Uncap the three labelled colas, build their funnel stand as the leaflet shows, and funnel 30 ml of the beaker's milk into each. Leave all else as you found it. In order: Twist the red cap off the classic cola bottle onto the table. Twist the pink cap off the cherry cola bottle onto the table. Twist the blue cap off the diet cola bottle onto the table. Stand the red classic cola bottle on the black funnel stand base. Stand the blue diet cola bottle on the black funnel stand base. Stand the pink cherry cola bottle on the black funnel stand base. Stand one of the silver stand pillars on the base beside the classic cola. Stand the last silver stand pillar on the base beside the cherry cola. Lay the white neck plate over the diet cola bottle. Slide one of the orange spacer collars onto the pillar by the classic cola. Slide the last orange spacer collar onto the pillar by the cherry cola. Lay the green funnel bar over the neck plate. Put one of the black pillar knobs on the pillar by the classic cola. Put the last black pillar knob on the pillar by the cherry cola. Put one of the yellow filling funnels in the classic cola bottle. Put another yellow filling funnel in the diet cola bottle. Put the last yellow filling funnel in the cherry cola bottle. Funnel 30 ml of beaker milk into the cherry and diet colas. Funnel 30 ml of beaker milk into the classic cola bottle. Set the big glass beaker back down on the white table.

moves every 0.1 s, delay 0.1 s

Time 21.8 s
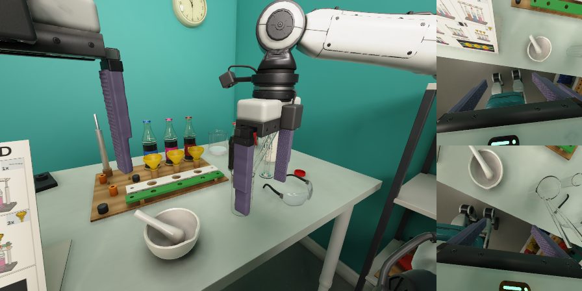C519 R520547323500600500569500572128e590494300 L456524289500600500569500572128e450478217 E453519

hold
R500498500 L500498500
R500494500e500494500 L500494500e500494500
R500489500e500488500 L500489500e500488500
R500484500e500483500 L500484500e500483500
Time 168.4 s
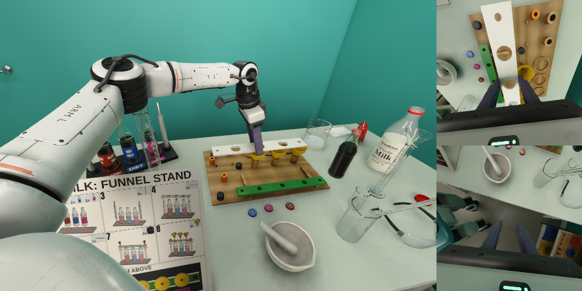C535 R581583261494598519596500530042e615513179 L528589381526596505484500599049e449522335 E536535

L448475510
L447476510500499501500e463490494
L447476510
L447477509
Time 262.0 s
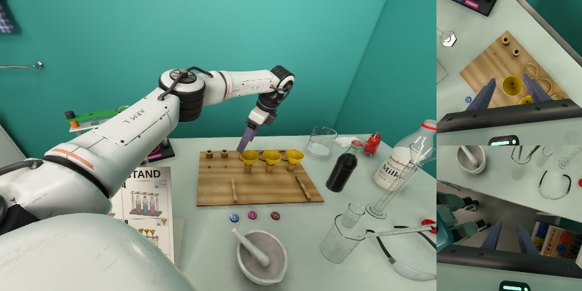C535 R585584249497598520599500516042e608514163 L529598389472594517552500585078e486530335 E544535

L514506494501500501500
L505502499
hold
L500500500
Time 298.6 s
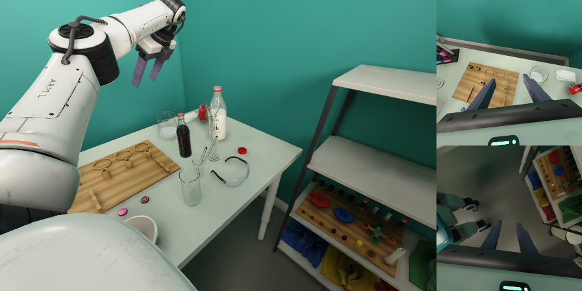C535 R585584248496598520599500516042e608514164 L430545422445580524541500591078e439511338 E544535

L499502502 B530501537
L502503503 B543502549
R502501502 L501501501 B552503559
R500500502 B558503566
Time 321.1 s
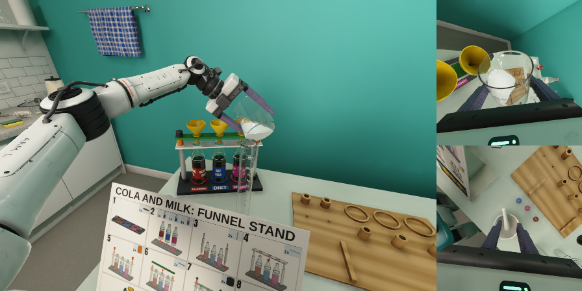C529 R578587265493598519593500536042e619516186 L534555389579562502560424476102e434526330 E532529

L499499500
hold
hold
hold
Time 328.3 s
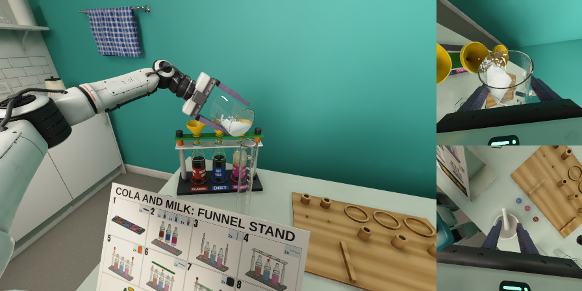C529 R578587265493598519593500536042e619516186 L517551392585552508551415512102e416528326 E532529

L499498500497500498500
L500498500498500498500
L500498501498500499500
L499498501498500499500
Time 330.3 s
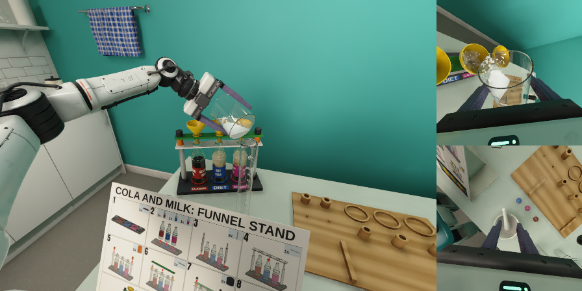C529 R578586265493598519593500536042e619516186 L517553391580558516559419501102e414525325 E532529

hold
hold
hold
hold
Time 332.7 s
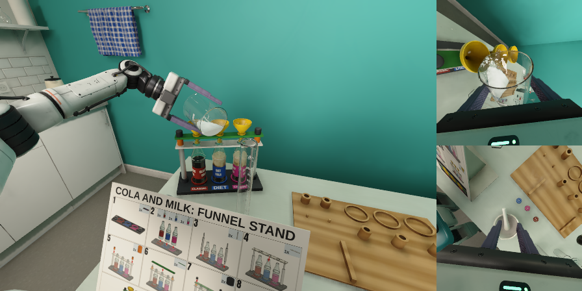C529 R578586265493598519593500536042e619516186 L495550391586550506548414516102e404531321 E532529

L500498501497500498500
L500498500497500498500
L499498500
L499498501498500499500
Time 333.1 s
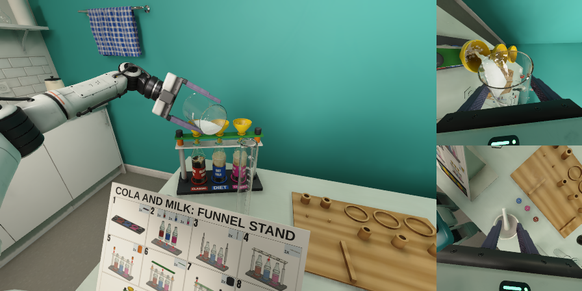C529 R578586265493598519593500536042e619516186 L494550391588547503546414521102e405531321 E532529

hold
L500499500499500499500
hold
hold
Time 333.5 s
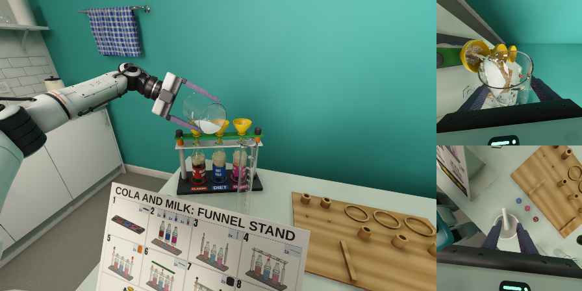C529 R578586265493598519593500536042e619516186 L494549391589546502545413522102e406531322 E532529

hold
hold
L500501499503500502500
L501502498506500504500
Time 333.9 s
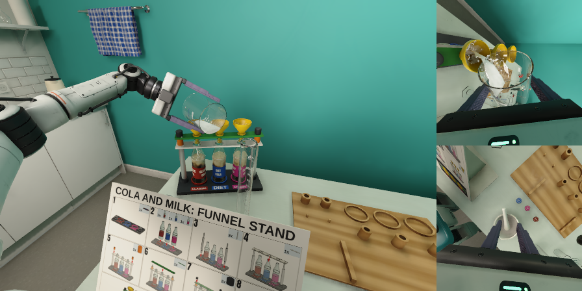C529 R578586265493598519593500536042e619516186 L494549391588547503545413522102e405531321 E532529

L502504497509500506500
L502505497510500507500e492495494
L501504498509500506500e493493494
L500502499506500504500e496497497
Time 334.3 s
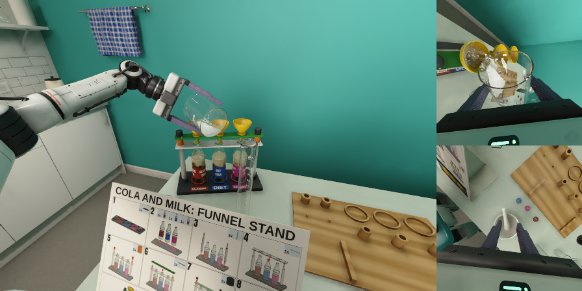C529 R578586265493598519593500536042e619516186 L495551390584554510553416510102e402529319 E532529

L500501499503500502500
hold
hold
L500499500
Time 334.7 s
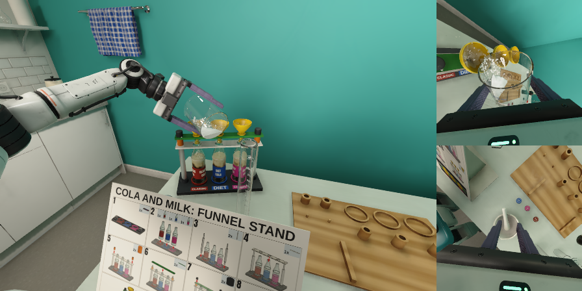C529 R578587265493598519593500536042e619516186 L495552390582555512555417506102e401529319 E532529

hold
hold
hold
hold
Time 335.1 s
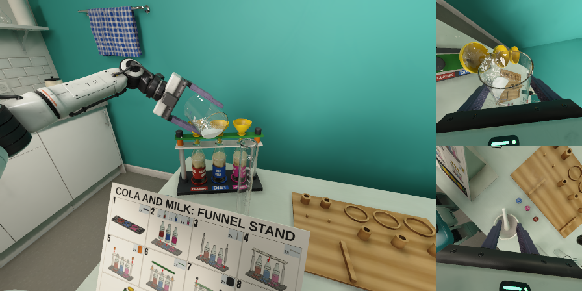C529 R578587265493598519593500536042e619516186 L495552390582555512555417507102e402529319 E532529

hold
hold
hold
hold
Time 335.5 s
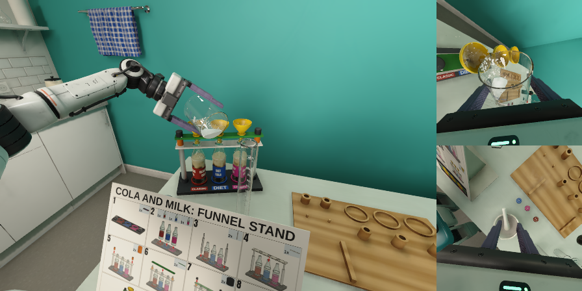C529 R578587265493598519593500536042e619516186 L495552390582555512555417507102e402529319 E532529

hold
hold
hold
hold
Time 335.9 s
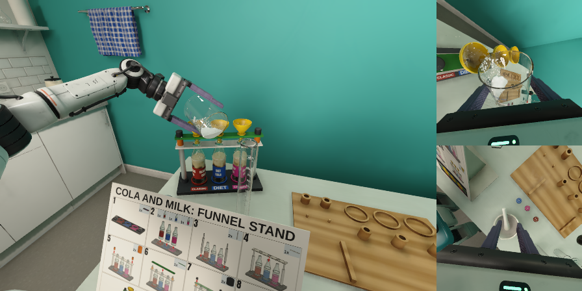C529 R578587265493598519593500536042e619516186 L495552390582555512555417507102e402529319 E532529

hold
hold
hold
hold
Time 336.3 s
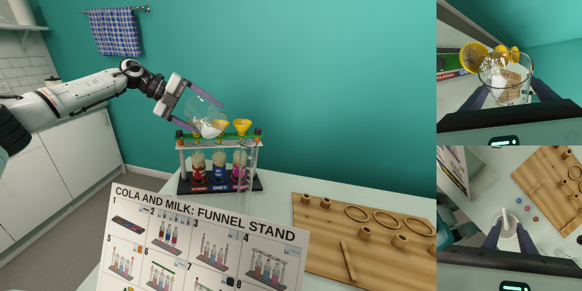C529 R578587265493598519593500536042e619516186 L495552390582555512555417507102e402529319 E532529

hold
hold
hold
hold
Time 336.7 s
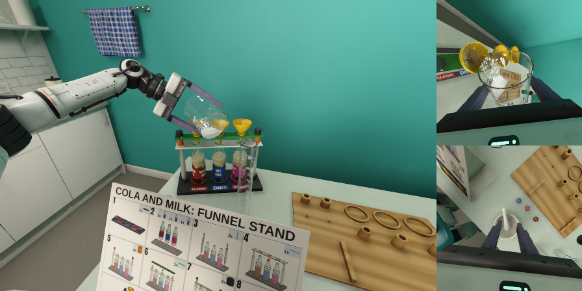C529 R578587265493598519593500536042e619516186 L495552390582555512555417507102e402529319 E532529

hold
hold
hold
hold
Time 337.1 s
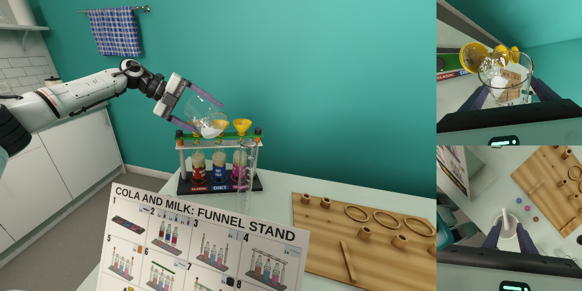C529 R578587265493598519593500536042e619516186 L495552390582555512555417507102e402529319 E532529

hold
hold
hold
hold
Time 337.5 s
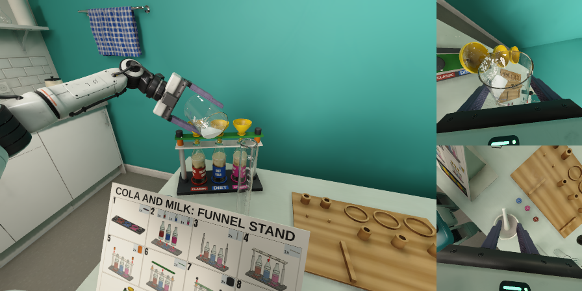C529 R578587265493598519593500536042e619516186 L495552390582555512555417507102e402529319 E532529

hold
hold
hold
hold
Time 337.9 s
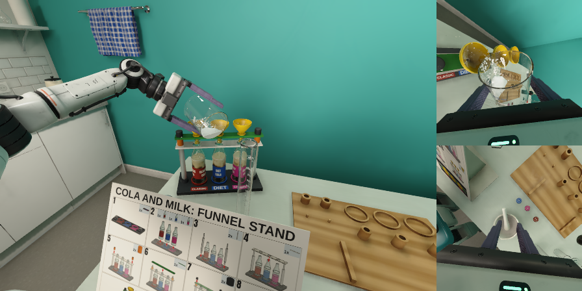C529 R578587265493598519593500536042e619516186 L495552390582555512555417507102e402529319 E532529

hold
hold
hold
hold
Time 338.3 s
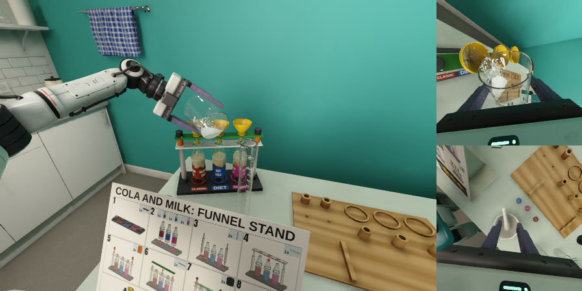C529 R578587265493598519593500536042e619516186 L495552390582555512555417507102e402529319 E532529

hold
hold
hold
hold
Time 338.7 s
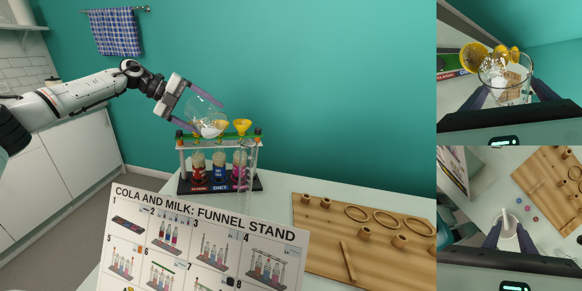C529 R578587265493598519593500536042e619516186 L495552390582555512555417507102e402529319 E532529

hold
hold
hold
hold
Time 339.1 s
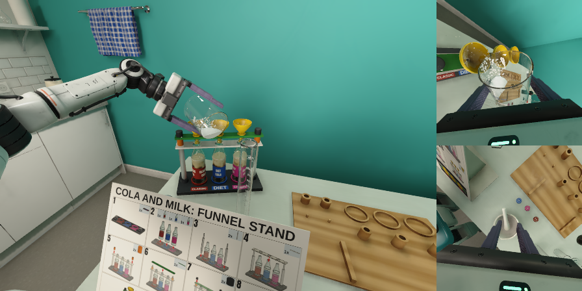C529 R578587265493598519593500536042e619516186 L495552390582555512555417507102e402529319 E532529

hold
hold
hold
hold
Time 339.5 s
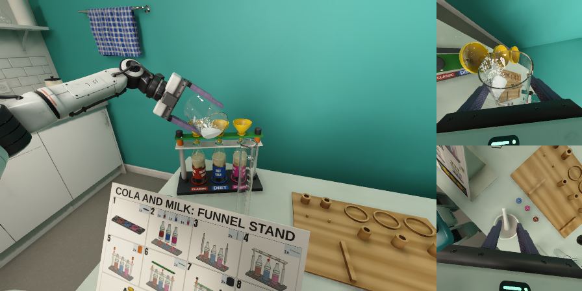C529 R578587265493598519593500536042e619516186 L495552390582555512555417507102e402529319 E532529

hold
hold
hold
hold
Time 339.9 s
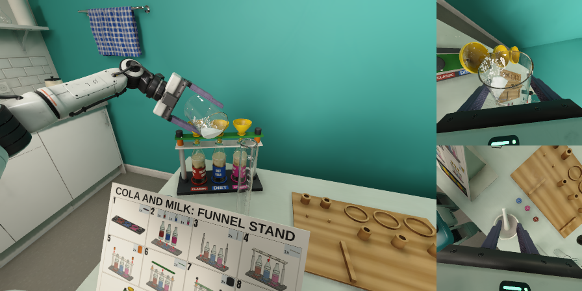C529 R578587265493598519593500536042e619516186 L495552390582555512555417507102e402529319 E532529

hold
hold
hold
hold
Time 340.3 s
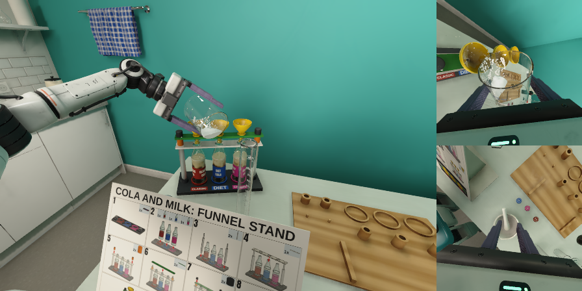C529 R578587265493598519593500536042e619516186 L495552390582555512555417507102e402529319 E532529

hold
hold
hold
hold
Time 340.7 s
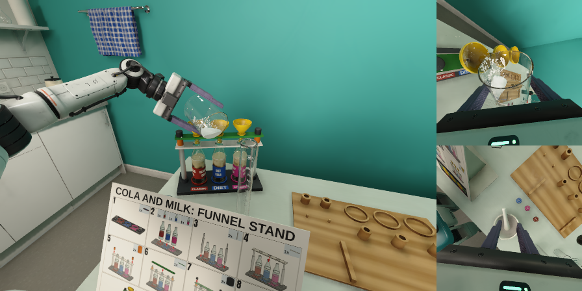C529 R578587265493598519593500536042e619516186 L495552390582555512555417507102e402529319 E532529

hold
hold
hold
hold
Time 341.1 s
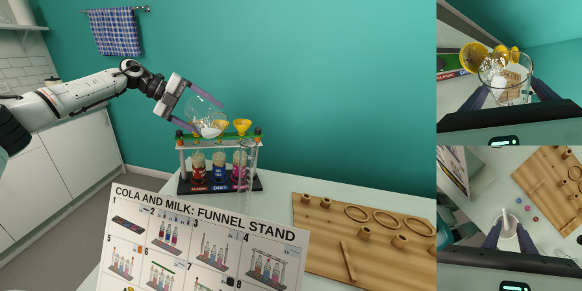C529 R578587265493598519593500536042e619516186 L495552390582555512555417507102e402529319 E532529

hold
hold
hold
hold
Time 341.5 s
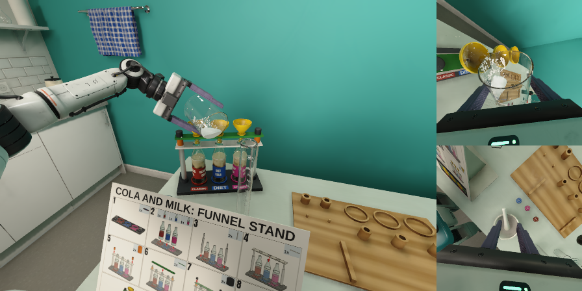C529 R578587265493598519593500536042e619516186 L495552390582555512555417507102e402529319 E532529

hold
hold
hold
hold
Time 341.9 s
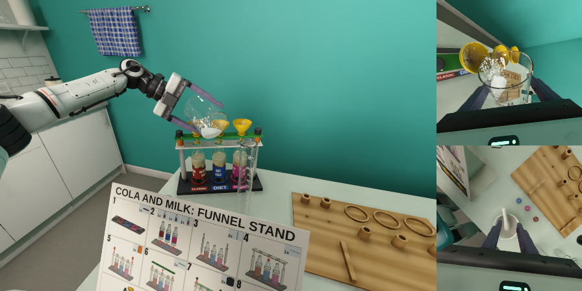C529 R578587265493598519593500536042e619516186 L495552390582555512555417507102e402529319 E532529

hold
hold
hold
hold
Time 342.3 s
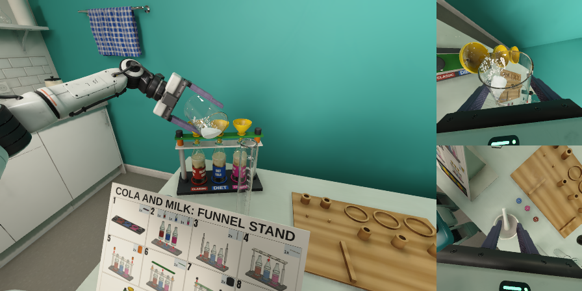C529 R578587265493598519593500536042e619516186 L495552390582555512555417507102e402529319 E532529

hold
hold
hold
L500499500498500499500
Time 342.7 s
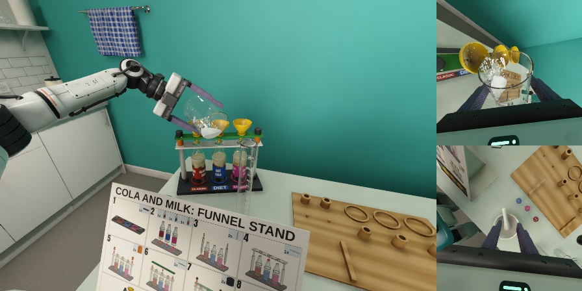C529 R578587265493598519593500536042e619516186 L495552390582555512555417507102e402529319 E532529

L499498500496500497500
L499497501496500497500
L499497501496500497500
L500497501496500497500
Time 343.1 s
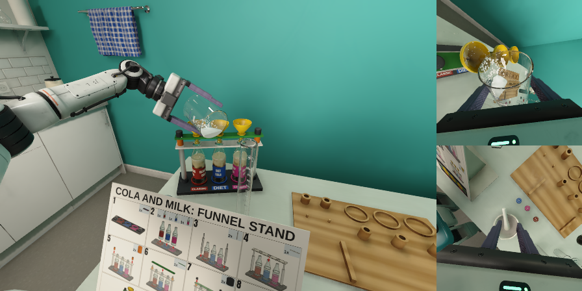C529 R578587265493598519593500536042e619516186 L495551390584553509552415511102e403530320 E532529

L499497501496499497500
L499497501496500497500
L499497501496500497500
L500498500496500498500
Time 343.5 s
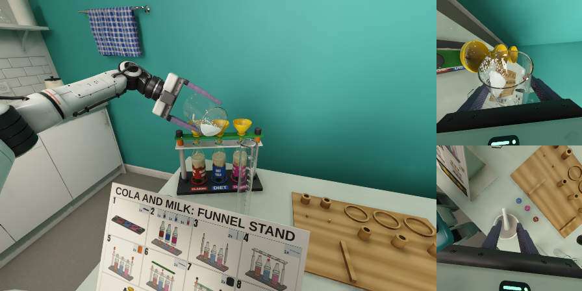C529 R578587265493598519593500536042e619516186 L495550391587550506548414517102e404530321 E532529

L500498500497500498500
L499498500
L499498500498500499500
L499498500498500499500
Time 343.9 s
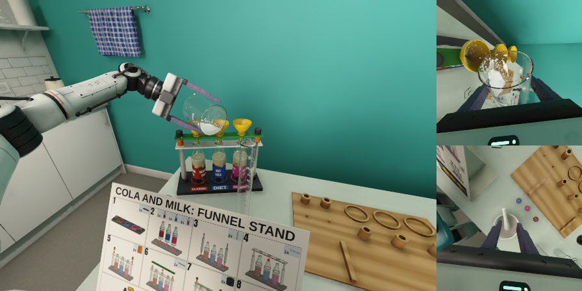C529 R578587265493598519593500536042e619516186 L494550391588548504546414520102e405530321 E532529

L500499501499500499500
hold
hold
hold
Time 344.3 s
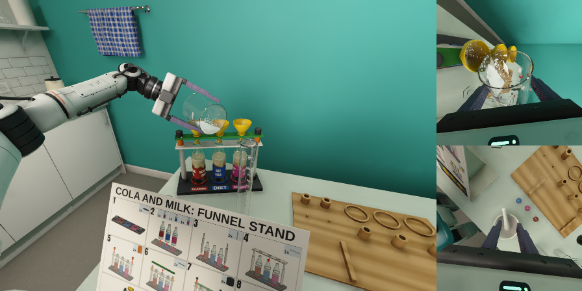C529 R578587265493598519593500536042e619516186 L494549391588547503545414521102e405530321 E532529

L500500499
L500501499503500502500
L501503498506500504500
L502504497509500506500
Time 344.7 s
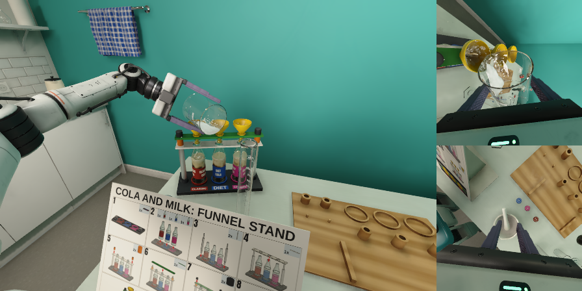C529 R578587265493598519593500536042e619516186 L495550391587549505547414519102e404530321 E532529

L501504497510500507500
L501503498507500505500
L500502499504500502500
hold
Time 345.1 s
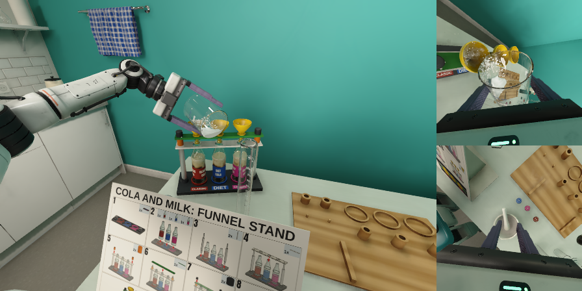C529 R578587265493598519593500536042e619516187 L495552390583555511554416508102e402530319 E532529

hold
hold
hold
hold
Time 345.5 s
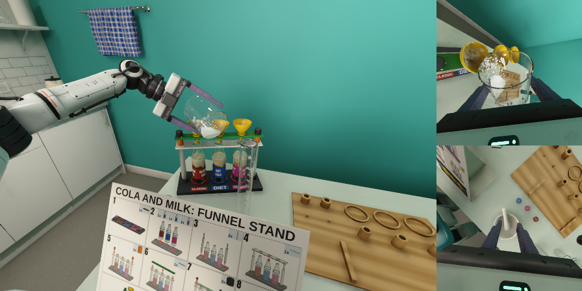C529 R578587265493598519593500536042e619516186 L495552390583555512554416508102e401530319 E532529

hold
hold
hold
hold
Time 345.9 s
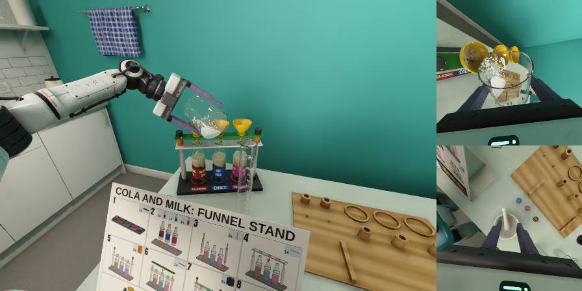C529 R578587265493598519593500536042e619516186 L495552390583555512554416508102e401530319 E532529

hold
hold
hold
hold
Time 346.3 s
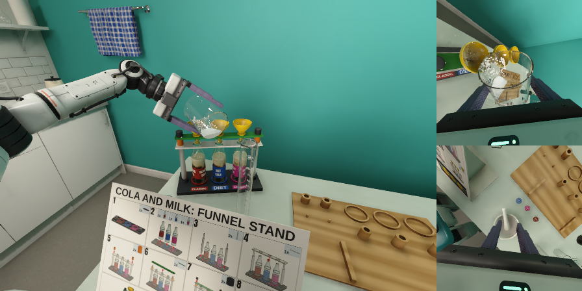C529 R578587265493598519593500536042e619516186 L495552390583555511554416508102e401530319 E532529

hold
hold
hold
hold
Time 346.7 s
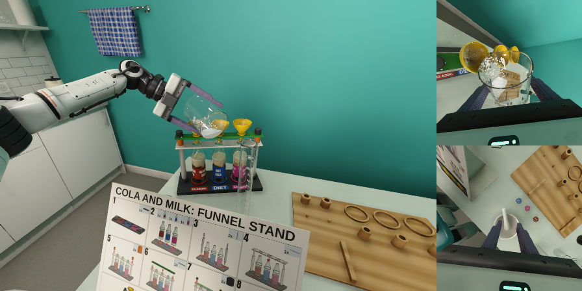C529 R578587265493598519593500536042e619516186 L495552390583555511554416508102e401530319 E532529

hold
hold
hold
hold
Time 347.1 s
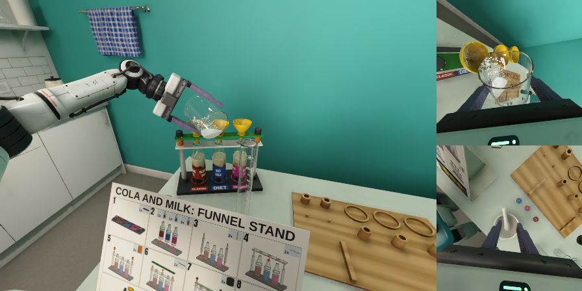C529 R578587265493598519593500536042e619516186 L495552390583555511554416508102e401530319 E532529

hold
hold
hold
hold
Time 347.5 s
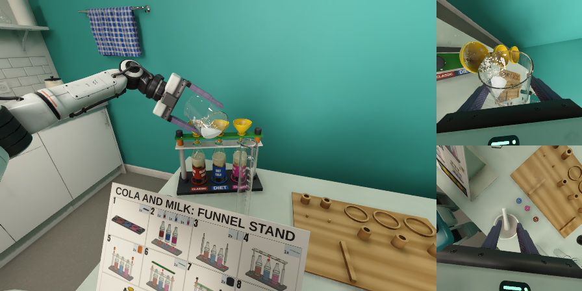C529 R578587265493598519593500536042e619516186 L495552390583555511554416508102e401530319 E532529

hold
hold
hold
hold
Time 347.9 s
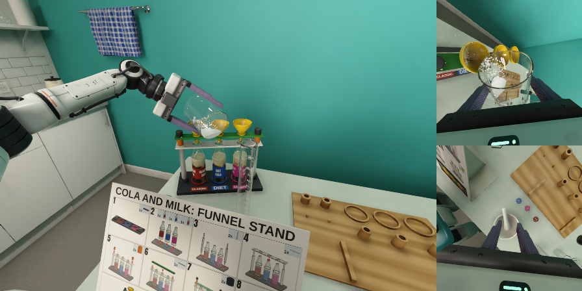C529 R578587265493598519593500536042e619516186 L495552390583555511554416508102e401530319 E532529

hold
hold
hold
hold
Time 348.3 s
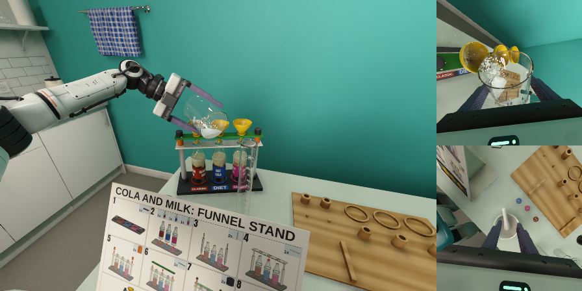C529 R578587265493598519593500536042e619516186 L495552390583555511554416508102e401530319 E532529

hold
hold
hold
hold
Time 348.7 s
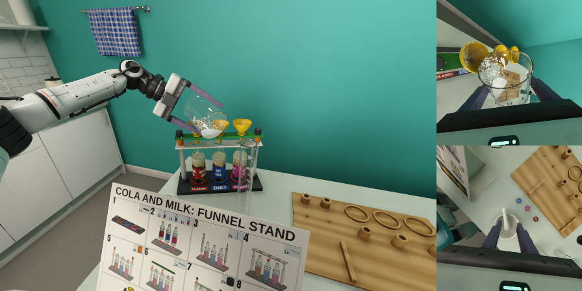C529 R578587265493598519593500536042e619516186 L495552390583555511554416508102e401530319 E532529

hold
hold
L500495500502500502500
L500491501504500504500
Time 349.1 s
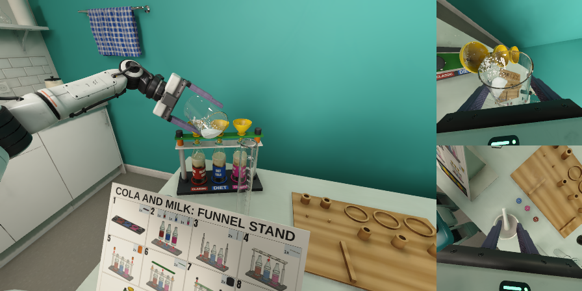C529 R578587265493598519593500536042e619516186 L495552390583555512554416507102e402530319 E532529

L502486501508500506500
L503483502512499507500
L503482503514499509500
L503484503514499510500e502486498
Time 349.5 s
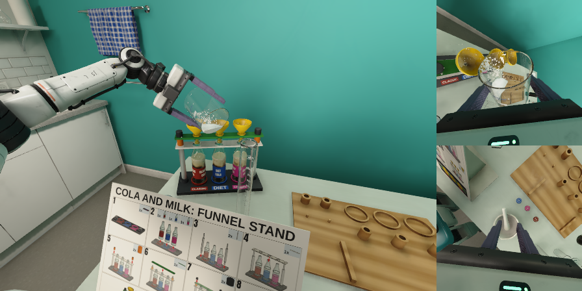C529 R578587265493598519593500536042e619516186 L496546391577561521563422496102e402526319 E532529

L504486504514499510500
L505487504515499510500
L505488503514499510500
L504488503514499510500
